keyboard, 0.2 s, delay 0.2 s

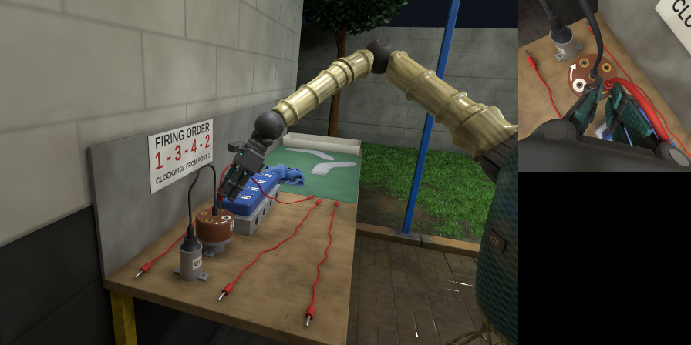R -75 350 885, -49 85 -18, -36 -1 93, 15. Camera 520, 2 31 95, 100 -5 0

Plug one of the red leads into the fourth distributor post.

> f4 x15
